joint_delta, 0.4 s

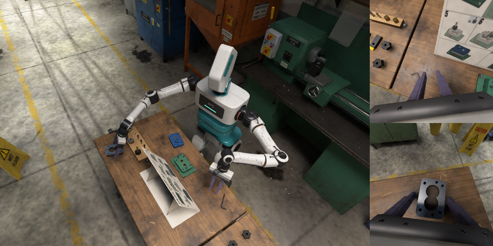R joints 74 32 -70 54 -127 77 53, 694 -364 901, 34 -22 -91, -53 -85 0, 106. L joints 82 68 -73 115 -106 89 58, 488 341 999, 33 8 -94, 22 -98 0, 32. Torso joints 380. Base. Camera 1111 630 2310, -50 -44 -75, -69 72 4

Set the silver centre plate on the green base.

R496503502503501495502467 B500500500
